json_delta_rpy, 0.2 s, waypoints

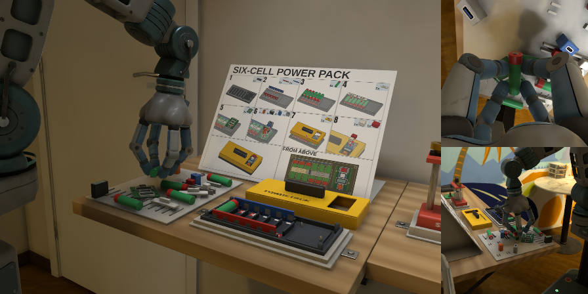R 478 -173 855, -12 11 -99, -72 -69 1, 25, tips 0 -22 157, 24 0 156, 0 22 157, -23 0 157. Base. Camera -248 -485 1095, 94 23 -24, 24 -97 2

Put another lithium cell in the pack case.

{"arm": {"position": {"x": -27.1, "y": -47.1, "z": 2.9}, "rotation": {"roll": 2.2, "pitch": -1.6, "yaw": -4.5}, "grip": 0.06, "thumb": {"thumb_x": 0.0, "thumb_y": 8.0, "thumb_z": -3.4}, "index": {"index_x": -11.8, "index_y": 0.0, "index_z": -5.2}, "middle": {"middle_x": 0.0, "middle_y": -13.0, "middle_z": -6.2}, "ring": {"ring_x": 12.9, "ring_y": 0.0, "ring_z": -6.5}}}
